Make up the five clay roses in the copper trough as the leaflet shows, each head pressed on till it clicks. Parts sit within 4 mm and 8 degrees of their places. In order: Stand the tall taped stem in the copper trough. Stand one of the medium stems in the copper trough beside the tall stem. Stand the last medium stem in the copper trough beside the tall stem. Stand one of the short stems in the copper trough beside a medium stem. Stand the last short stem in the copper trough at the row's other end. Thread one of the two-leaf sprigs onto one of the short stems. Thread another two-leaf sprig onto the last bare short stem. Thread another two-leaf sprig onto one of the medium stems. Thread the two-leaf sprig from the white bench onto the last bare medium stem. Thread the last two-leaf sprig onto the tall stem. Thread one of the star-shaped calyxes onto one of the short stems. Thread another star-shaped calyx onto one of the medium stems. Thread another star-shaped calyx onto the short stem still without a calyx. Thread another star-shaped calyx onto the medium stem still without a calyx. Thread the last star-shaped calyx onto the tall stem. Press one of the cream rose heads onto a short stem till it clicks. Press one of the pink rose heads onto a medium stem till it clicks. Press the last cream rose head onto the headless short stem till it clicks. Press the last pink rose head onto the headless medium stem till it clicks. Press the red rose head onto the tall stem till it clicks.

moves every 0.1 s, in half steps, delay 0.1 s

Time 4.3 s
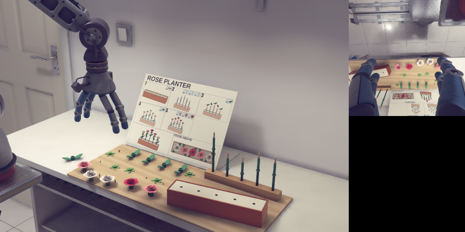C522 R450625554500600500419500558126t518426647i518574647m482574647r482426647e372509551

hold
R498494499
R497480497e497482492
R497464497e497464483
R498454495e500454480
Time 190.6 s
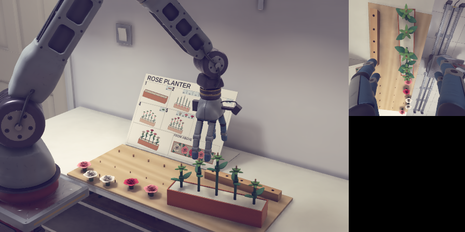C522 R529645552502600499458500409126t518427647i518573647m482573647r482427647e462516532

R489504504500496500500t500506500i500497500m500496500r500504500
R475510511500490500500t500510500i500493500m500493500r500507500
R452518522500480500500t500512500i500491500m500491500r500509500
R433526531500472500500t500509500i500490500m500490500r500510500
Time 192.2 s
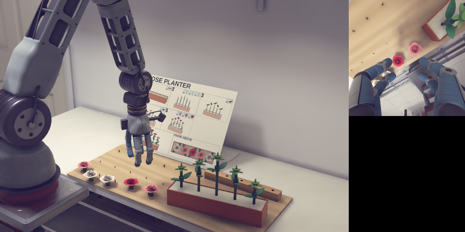C522 R473666578501600500539500408054t519463647i518533647m482533647r482467647e448515552

R411534541500460500500t500505500
R411534541502462501500t500505499i500492498m500491498r500509498
R412534539501462503500t500502500i500500499m500499500r500501500
R414534540499462502500i500502500
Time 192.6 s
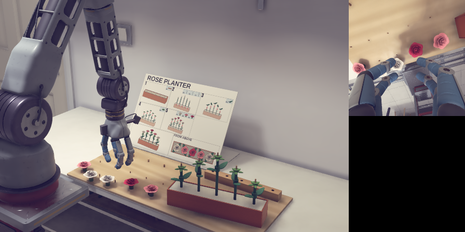C522 R455673586501600500563500422041t519470646i518527646m482527646r482473646e441518564

R414532540499464502500
R417530537502466501500m500502500r500498500
R431526530502470501500
R448520523500476500500
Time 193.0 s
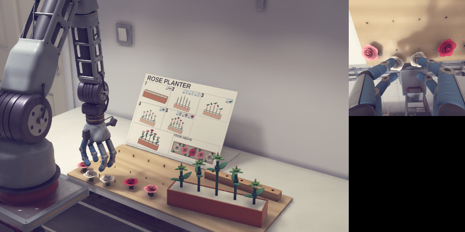C522 R438680594500600500581500441045t519469647i518531646m482530647r482470647e432523576

R467512516499486502500
R482508511500492500500
hold
R497502501
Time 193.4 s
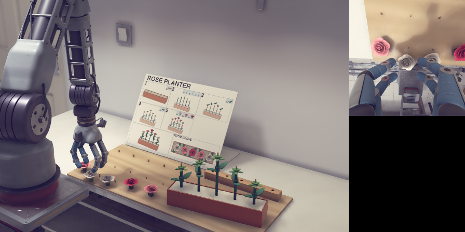C522 R432682597500600500586500449045t519469647i518531646m482530647r482470647e427526582

hold
hold
hold
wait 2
R500506500
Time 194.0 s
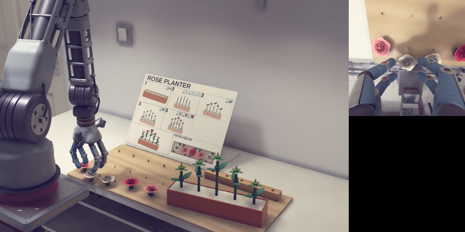C522 R432682597500600500586500449045t519469647i518531646m482530647r482470647e427526582

R503516499
R503526499
R503530499
R499528497499500502500
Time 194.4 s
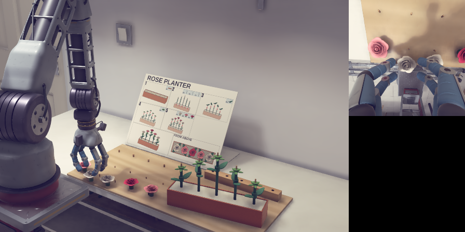C522 R432685597500600500586500449045t519469647i518531646m482530647r482470647e428528584

R498522495497500501500t500502500i500499500m500498500r500502500
R498514495t500506500i500495500m500494500r500505500
R501508498r500505500
R500504500t500506500i500495500m500494500r500505500
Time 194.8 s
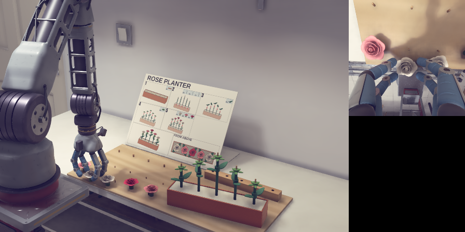C522 R432690596500600499586500449039t519473647i518528646m482527647r482472647e429533588

Rt500506500i500495500m500494500r500505500
Rt500506500i500495500m500494500r500505500
Rt500506500i500495500m500494500r500505500
Rt500500499i500495500m500499500r500505500
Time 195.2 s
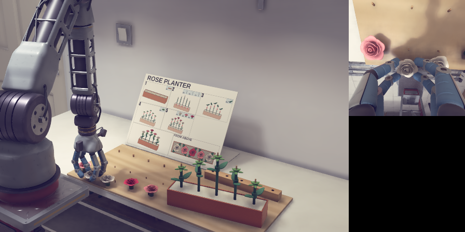C522 R432690596500600499586500449028t519479647i518523646m482521647r482478647e429533589

Rt500500499i500501500r500505500
Ri500501500r500502500
Rt500511497i500488496m500485495r500511496
R500498500t500518494i500476491m500474490r500521491
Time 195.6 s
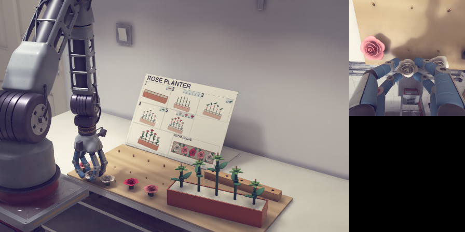C522 R432690596500600499586500449028t519479647i518523647m482522647r482481647e429533589

R501486503t500518493i500475490m500474489r500522490
R503470503503500499500m500476490
R508448501503498499500m500478491
R518436495502494501500
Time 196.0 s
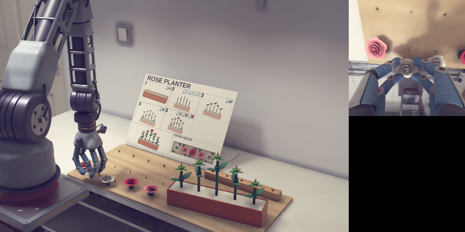C522 R432688596500600499586500449022t520481646i518520646m482517646r482484646e428530586

R539440482499484502500
R561454473497474501500
R580462464497466501500
R591462460498464499500
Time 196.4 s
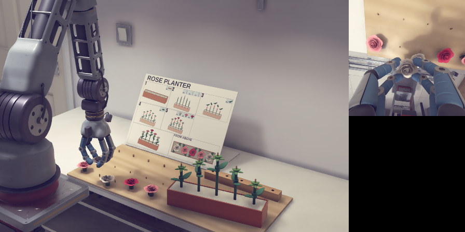C522 R439676593499600499591500458022t520481646i518520646m482517646r482484646e431521574

R594462457498462499500t499518493i500476490m500477490r500521491
R594462457498460499500t499520492i500473488m500474488r500524489
R594462457497460501500t499522490i500470485m500471485r500527486
R594462457496462498500t498523489i500468484m500469484r500529485
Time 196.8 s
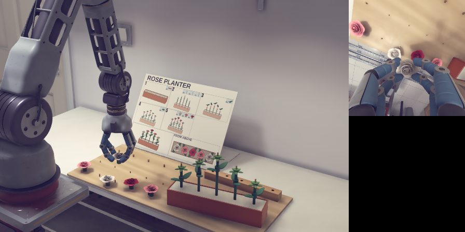C522 R460667584499600499599501487022t520482646i518520646m482517646r482484646e440516561

R594462457496462498500t498523490
R594462457496460498500m501470485
R594462457496460498500
R592462458496462498500
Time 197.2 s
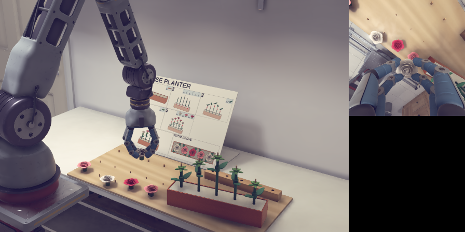C522 R479660575500600497599500515022t519482646i518519646m482517646r482484645e445513549

R592464458496462498500
R594464457498460499500
R594462457498460499500
R594462457497462497500
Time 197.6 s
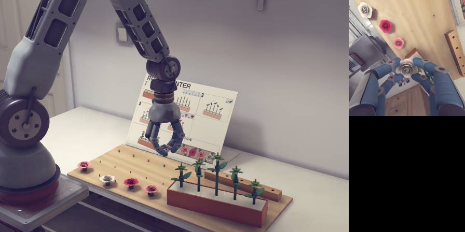C522 R498652566501600496591500541022t519482646i518519646m482517646r482484645e450512541

R593462459497462497500
R593462459499462497500i501469484m501470485r501528486
R592462456498460499500t499521491i501471487m501473488r501525488
R592464456496460498500t499519492i501473488m501475489r501523490
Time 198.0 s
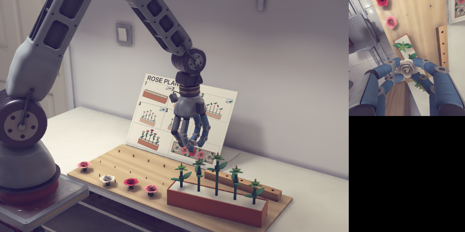C522 R518644557504600496577499564022t519482646i518519646m482517646r482484645e454512535

R592472456497462497500t499517493i501476490m501478491r501521491
R594482457499462497500t499520492i501473488m501474489r501524489
R592504456499462497500t499517494i501477491m501479492r501519492
R593522459499462497500i501477490m501479491r501519491
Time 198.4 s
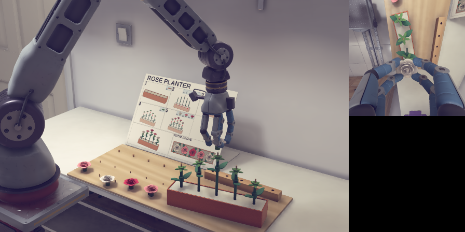C522 R537639548506600497556500583022t519481646i518520646m482517646r482484646e461515531

R592532458499462497500t498518493i501475490m501477490r501521491
R586532460499464497500i501475489m501477490r501521491
R570526466499470497500i501475489m501477490r501521491
R554520474499478497500t499520491i501472487m501474488r501524489
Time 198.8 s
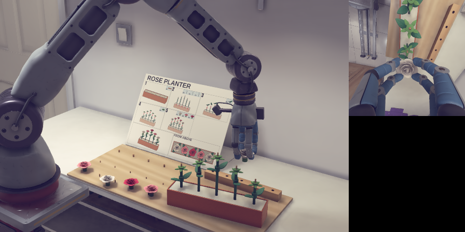C522 R555645540508600498533499594022t519481647i518520646m482517646r482484646e474524528

R535512485499484497500t499517493i501477490m501479491r501519492
R521506492i501477490m501479491r501519492
R510502498501496498500i501477490m501479491r501519492
Ri501477490m501479491r501519492
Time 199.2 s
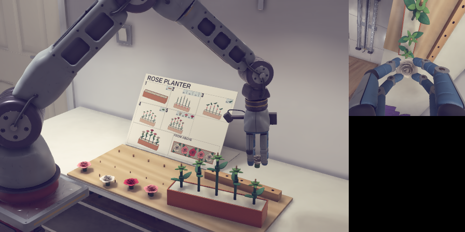C522 R562648537509600498524499597022t519481647i518520646m482517646r482484646e480529526

Ri501477490m501479491r501519492
Ri501477490m501479491r501519492
Ri501477490m501479491r501519492
Ri501477490m501479491r501519492
Ri501477490m501479491r501519492
Ri501477490m501479491r501519492
Ri501477490m501479491r501519492
Ri501477490m502479491r501519492
R498502499i502477490m502479491r502519492
R498508499i502477490m502479491r502519492
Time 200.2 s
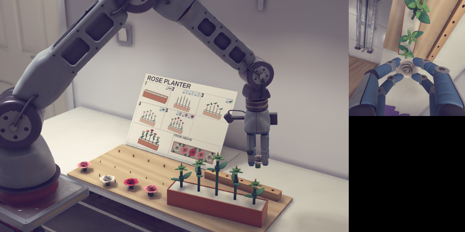C522 R562648537509600499523499597022t519481647i518520646m482517646r482484646e480529526

R498514499499500502500i502477490m502479491r502519492
R497522501500500504500i502477490m502479491r502519492
R495528502502500505500i502477490m502479491r502519492
R495530502i502477490m502479491r502519492
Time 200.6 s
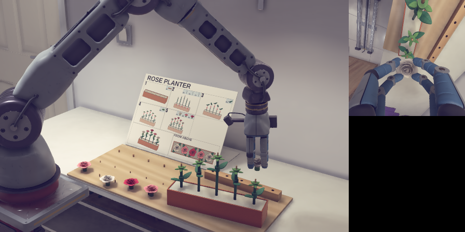C522 R561650537508600499523499597022t519481647i518520646m482517646r482484646e481531526

R497526501501500503500i502477490m502479491r502519492
R500518500i502477490m502479491r502519492
R500512500i502477490m502479491r502519492
R500510500i502477490m502479491r502519492
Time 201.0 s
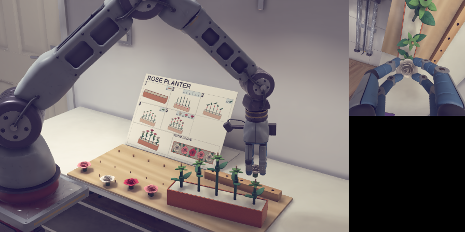C522 R560655537506600500523499597022t519481647i518520646m482517646r482484646e484533526

R503512499i502477490m502479492r502519492
R503514499i502477490m502479492r502519492
R500514500i502477490m502479491r502519492
R497510501i502477490m502479491r502519492
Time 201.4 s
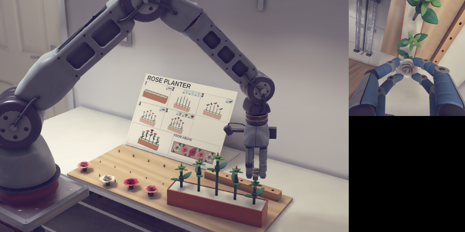C522 R561658537506600500523499597022t519481647i518520646m482518646r482484646e485535526

R500508500i502477490m502479491r502519492
R500504500i502477490m502479491r502519492
Ri502476490m502479491r502519492
Ri502476490m502479492r502519493
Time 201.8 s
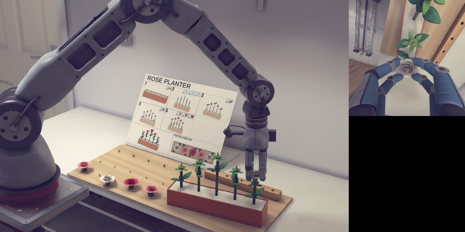C522 R561660537506600500523499597022t519481647i518520646m482517646r482484646e486535526

Ri502477490m502479492r502519493
Ri502477490m502479492r502519492
Ri502477490m502479492r502519492
R500502500i502477490m502479492r502519492
R500504500i502476490m502479492r502519492
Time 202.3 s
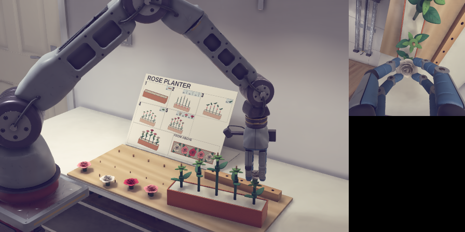C522 R561660537506600500523499597022t519481647i518520646m482518646r482484646e485535526

R500508500i502476490m502479492r502519492
R500512500t498518492i502475489m502477490r502521491
R500516500t498520491i502472487m502474489r502524489
R498518499t499522489i502469484m502471486r502526487
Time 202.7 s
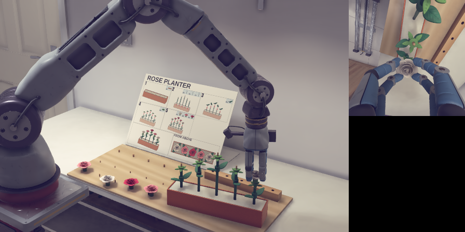C522 R561660537506600500523499597022t519481646i518520646m482518646r482484646e486535526

R498518499t499523489i502468484m502470486r502527487
Ri502468484m502470486r502527487
Ri502469484m502471486r502527487
R497512501i502469484m502471486r502527487
R497506501i502469484m502471486r502527487
R498500499i502469484m502471486r502526487
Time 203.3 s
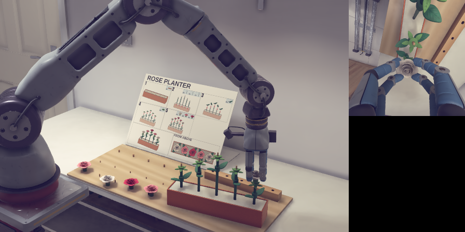C522 R561660537506600500523499597021t519482646i518519645m482517646r482485645e486536526

R498496499i502468484m502471486r502527487
R498492499i502468484m502471486r502527487
R500490500t498517493i502476490m502479492r502519493
R500492500i502477490m502480492r502518493
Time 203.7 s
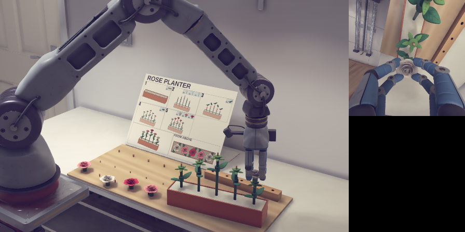C522 R561660537506600500523499597022t519482646i518519645m482517646r482485645e485535526

Ri502477491m502480492r502518493
R500498500t499517493i502477490m502479491r502519492
Ri502477490m502479491r502519492
Ri502477490m502479491r502519492
Ri502477490m502479492r502519492
Ri502477490m502479492r502519492
Ri502477490m502479492r502519492
Ri502477490m502479491r502519492
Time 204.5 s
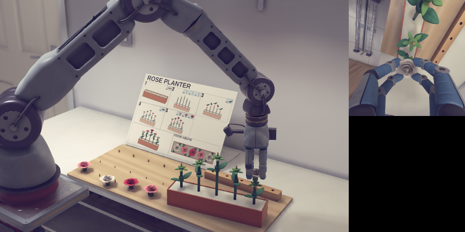C522 R561658537506600500523499597022t519481646i518520646m482517646r482484646e485535526

R500508500i502477490m502479491r502519492
R500518500i502477490m502479491r502519492
R500524500i502477490m502479491r502519492
R500522500i502477490m503479491r503519492
R497524501t499519492i502474488m502477490r502521491
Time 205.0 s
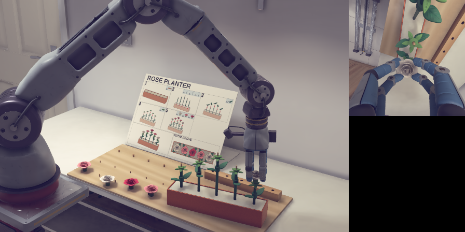C522 R561660537506600500523499597022t519481646i518520646m482517646r482484646e486536526

R497524501t500521491i500472488m500472487r500526487
Rt500523490i500469486m500469485r500529485
R496520498
R496512498m500470485r500528486
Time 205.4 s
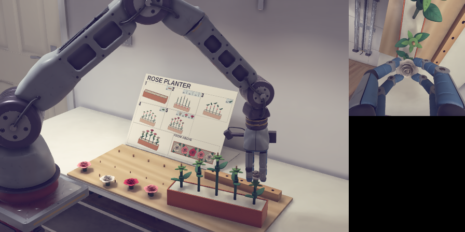C522 R561661537506600500523499597021t520482646i518520645m482516645r482485645e486536527

R496504498
R497498501
R500492500
R500488500t499520492i500472488m500474488r500524489
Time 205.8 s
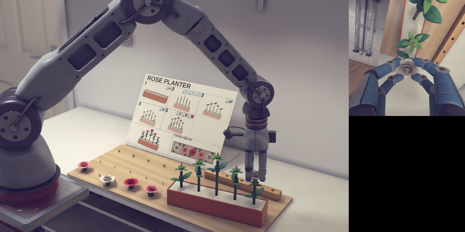C522 R561661537506600500523499597022t520482646i518520646m482516646r482485645e486536526

R500488500t499516494i500477491m500479491r500519492
R500492500
hold
hold
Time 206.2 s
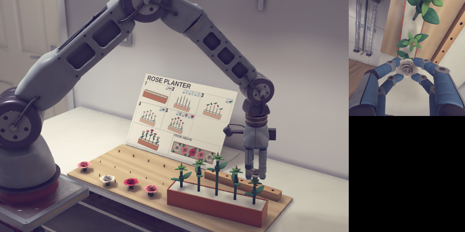C522 R561659537506600500523499597022t520482646i518520646m482516646r482485645e485535526

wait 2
R499504502t499508497i500488496m500489496r500510496
R497508501t500501500i500499500m500499500r500501500
R497510501t500499500i500501500m500501500r500499500
R500508500m500499500r500501500
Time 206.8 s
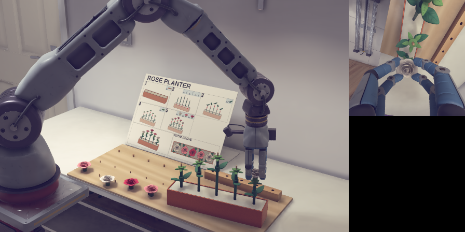C522 R560659537506600500523499597024t520481646i518521646m482517646r482484645e485535526

Rm500499500r500501500
R500502500t500500499m500500499r500500499
Rt500498499i500501499m500502499r500498499
hold
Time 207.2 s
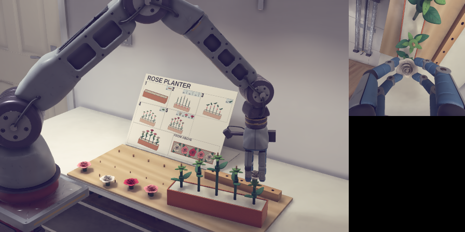C522 R560660537506600500523499597027t520479647i518523646m482519647r482483646e486535527

Ri500501500
Rt500498500i500503500m500502500r500498500
Rt500499500i500502500
Rt500498501i500503501m500504501r500496501
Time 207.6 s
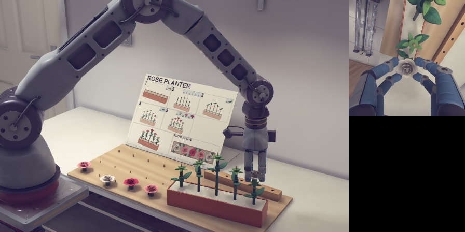C522 R560660537506600500523499597032t520476646i518525646m482521646r482480645e486535527

Rt499498501m500504501r500495501
Rt499497500m500504500r500495501
Rt499495500i500504500m500507500r500493501
hold
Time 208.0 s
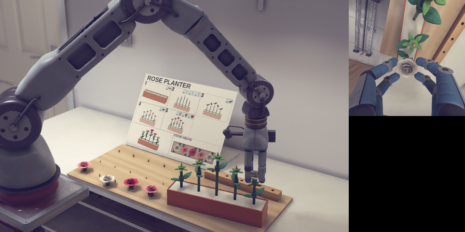C522 R560660537506600500523499597037t519473646i518527647m482525646r482475646e486535527

hold
R500498500r500498500
R500486500
R499468502
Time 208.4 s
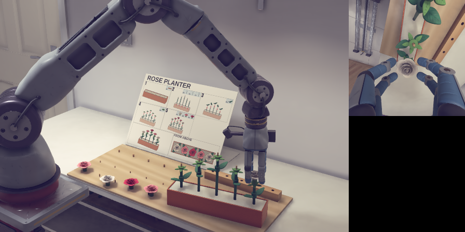C522 R560660537506600500523499597044t519470646i518530647m482530646r482470647e486535527

R492448503
R481438509500498500500
R459450519499496502500
R438470529499494502500
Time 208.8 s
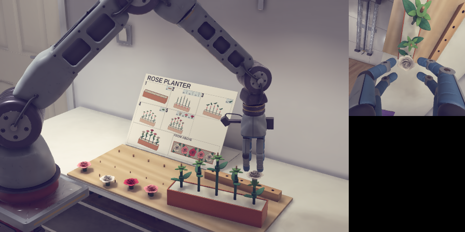C522 R558649538506600500522499597044t519470646i518531647m482530646r482470647e481530526

R417490537499494502500
R404498542501492503500
R398504546500490504500
R398506546500490504500
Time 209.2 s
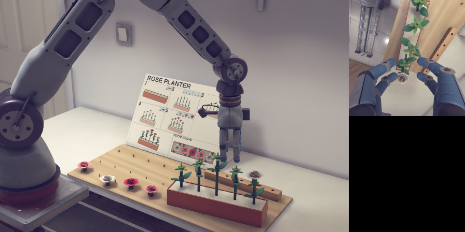C522 R541647546505600500517499598044t519470646i518531647m482530646r482470647e470522529

R398512546501492503500
R398522546501492503500
R403534544500492504500
R406546543500492504500
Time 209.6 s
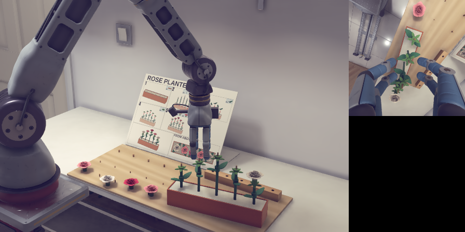C522 R522650555504600500512500599044t519470646i518531647m482530646r482470647e461516533

R408550542501492503500
R407550541499492502500
R409552540499492502500
R412554539501492503500
